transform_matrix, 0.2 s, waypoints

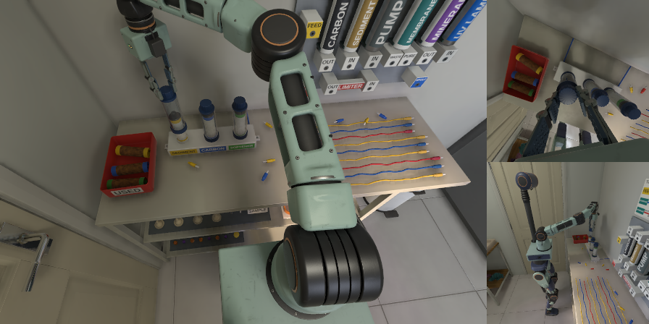R 582 290 288, -1 0 -100, 62 -79 0, 38. Base. Head -8 57. Camera -10 126 743, 54 -7 -84, -13 -99 0
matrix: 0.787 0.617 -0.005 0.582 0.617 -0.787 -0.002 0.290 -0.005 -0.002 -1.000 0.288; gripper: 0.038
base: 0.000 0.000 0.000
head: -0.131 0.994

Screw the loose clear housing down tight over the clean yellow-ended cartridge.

matrix: 0.787 0.617 -0.006 0.582 0.617 -0.787 -0.001 0.290 -0.006 -0.003 -1.000 0.250; gripper: 0.029
